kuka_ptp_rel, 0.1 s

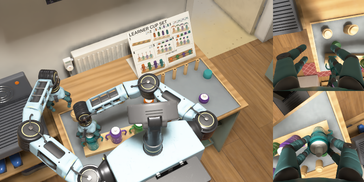R joints 95 -16 -102 70 -81 79 -156, 383 163 150, 0 0 -100, 49 87 0, 38, tips 19 -26 130, 19 28 131, -19 28 131, -19 -27 131. L joints 105 35 -111 70 -74 82 -68, 578 237 210, 0 -1 -100, -17 -99 1, 60, tips 18 38 131, 19 -39 131, -19 -38 131, -19 38 131. Torso joints 623. Base. Camera -318 223 1403, 54 -24 -81, -45 -89 -3

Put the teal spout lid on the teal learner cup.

R: PTP_REL {A1 -0.43, A2 -0.29, A3 -0.45, A4 -0.49, A5 -0.04, A6 -0.26, A7 1.81}
R: GRIP(23.6)
L: GRIP(59.9)
